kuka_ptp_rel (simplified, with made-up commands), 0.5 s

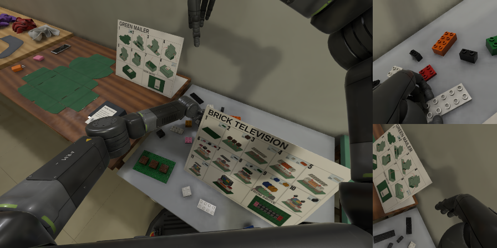R joints 110 22 -79 83 -108 91 -121, 559 -64 436, 0 0 -100, 100 0 0, 96, tips 15 -12 123, 21 106 124, 4 106 125, -13 107 122, -28 104 102. L joints 64 -3 -89 50 74 -40 11, 513 -142 -4, -21 -10 -97, -70 71 8, 16, tips 17 -24 106, 18 -67 106, 6 -44 71, -10 -40 63, -21 -39 57. Torso joints 294. Base. Camera 87 -6 635, 58 -4 -81, -7 -100 0

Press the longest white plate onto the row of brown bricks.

R: PTP_REL {A1 0.02, A2 0.01, A3 0.00, A4 0.06, A5 0.00, A6 0.02, A7 0.05}
L: PTP_REL {A1 1.50, A2 1.33, A3 0.25, A4 3.27, A5 -0.73, A6 -1.61, A7 2.37}
L: GRIP(0.8)
L: SET_thumb({thumb_x 0.3, thumb_y -3.4, thumb_z -1.4})
L: SET_index({index_x 0.5, index_y 3.8, index_z -0.7})
L: SET_middle({middle_x 0.0, middle_y -0.1, middle_z -4.8})
L: SET_ring({ring_x 0.1, ring_y 0.0, ring_z -4.6})
L: SET_little({little_x -0.4, little_y -0.9, little_z -3.4})
